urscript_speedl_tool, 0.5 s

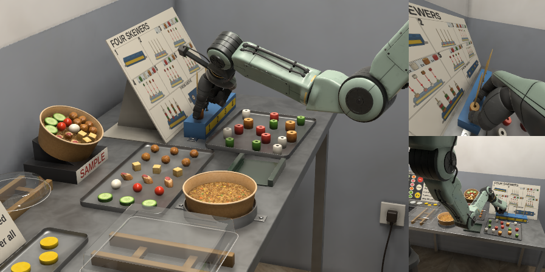R -26 604 1661, -40 91 14, 35 0 94, 8, tips 20 36 148, 21 74 150, 8 54 76, -14 51 68. Base. Camera 672, -1 38 93, 100 2 0

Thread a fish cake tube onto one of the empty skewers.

speedl(in_tool([0.000, 0.001, 0.003, 0.00, 0.00, 0.00]), a=5)
rq_move(230)
set_thumb([-0.003, -0.032, 0.008])
set_index([-0.005, 0.031, 0.009])
set_middle([0.000, 0.000, 0.000])
set_ring([0.000, 0.000, -0.001])
set_base([0.000, 0.000, 0.000])
